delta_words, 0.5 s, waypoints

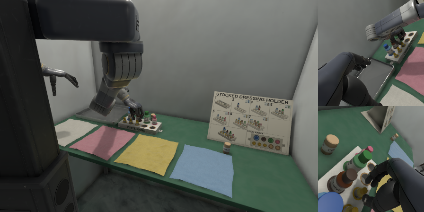R -129 461 968, 8 99 -9, 97 -10 -20, 22, tips 14 28 124, 23 65 125, 6 65 125, -10 40 66, -21 39 59. L -498 253 863, 20 97 16, -75 26 -61, 96, tips 15 12 123, 21 -106 124, 4 -106 125, -13 -107 122, -28 -104 102. Base. Camera 541, 1 36 93, 100 -3 0

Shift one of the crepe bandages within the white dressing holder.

R right 6 up 31 near 1 tipaway 2 ccw 3 tipleft 1 open 1t500501500i500500500m500500500r500500499l500500500 L right 0 B500500500
